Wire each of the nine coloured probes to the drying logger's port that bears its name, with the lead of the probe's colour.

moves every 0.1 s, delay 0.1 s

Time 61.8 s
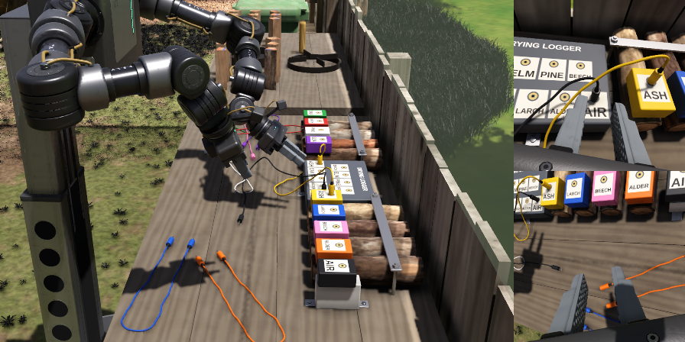C524 R492641560536585539527531409027e411582508 L527670650577562482474504404026e489605725

L474508508517521509500
L474521510518522510500
L473524512518523511500
L472524515518523512500
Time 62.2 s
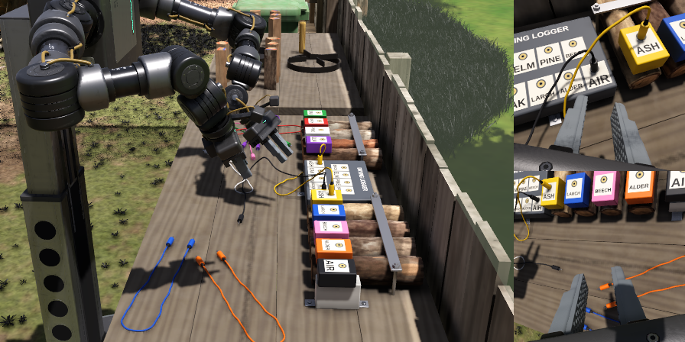C524 R492641560536585539527531409027e411582508 L516676653561576478445521419026e490602728

L471522519517523512500
L469521522517523512500
L468520524516523512500
L468518527515523513500
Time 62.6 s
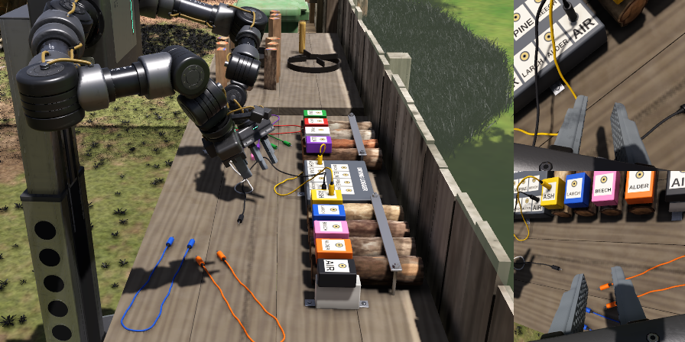C524 R492641560536585539527531409027e411582508 L504684662541589481419525447026e491600732

L468516530515523514500
L466513533515523515500
L466511535514523515500
L467508535512521515500
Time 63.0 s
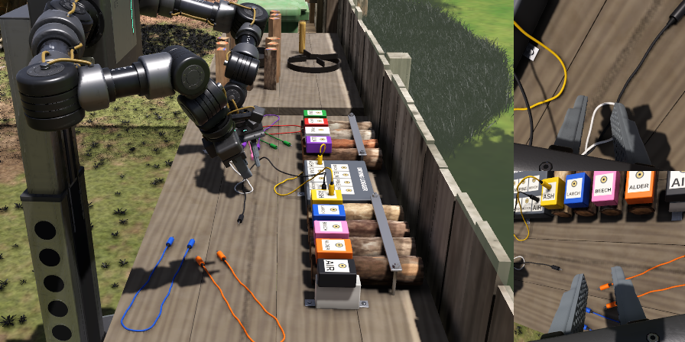C524 R492641560536585539527531409027e411582508 L490690675517598490403515481026e491598736

L472505531510518513500
L478502525508514511500
L487501515505508507500
L494501507
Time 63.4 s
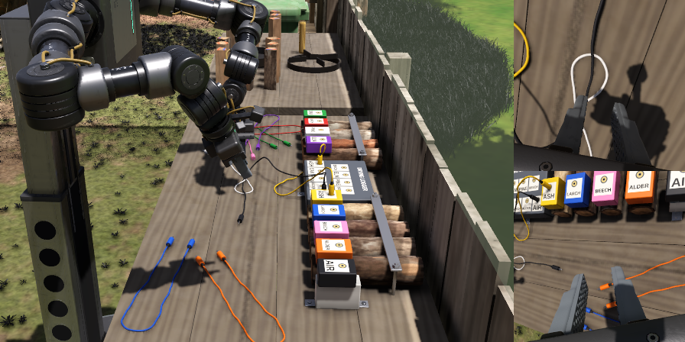C524 R492641560536585539527531409027e411582508 L481691685501600500400501502026e492596739

hold
hold
L500500500500500500500
L500500500500500500488
L500504498
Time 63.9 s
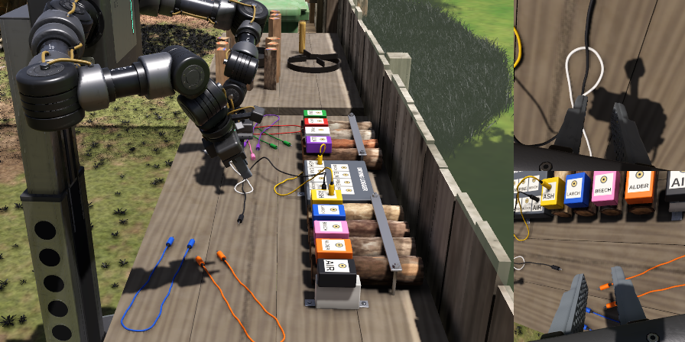C524 R492641560536585539527531409027e411582508 L481692685500600500400500502024e492596739

L500510497
L500518495500501501500
L500525493
L500530492
